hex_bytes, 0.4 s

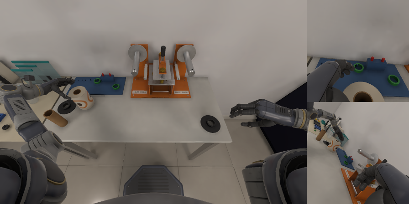R 338 407 208, -41 88 24, -77 -47 44, 49, tips 15 15 125, 24 79 126, 6 79 125, -10 40 66, -21 39 59. L -483 513 458, 69 71 17, 25 0 -97, 96, tips 15 24 117, 21 -117 117, 4 -117 119, -13 -118 115, -28 -114 94. Base. Head 0 54. Camera 670, 0 81 58, 100 0 0

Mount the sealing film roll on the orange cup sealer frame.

8008008008008008007DF8008008008008008008008008008008008008008008007C7805882800800800000800800800800800800800800800800800800800800800800800800800800
